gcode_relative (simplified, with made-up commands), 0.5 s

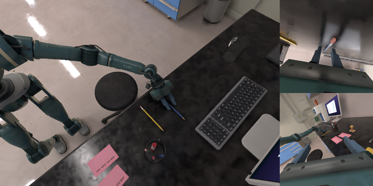R 410 -65 235, 36 92 -14, 90 -38 -19, 110. L 588 651 15, 79 0 -62, 0 100 0, 31. Camera 731 342 776, -36 27 -89, 65 76 -3

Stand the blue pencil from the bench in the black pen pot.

T1 G91 G1 X0.0 Y0.2 Z0.0
T2 G91 G1 X-0.3 Y0.6 Z5.1 A-0.2 B-0.1 C0.0 S0.4
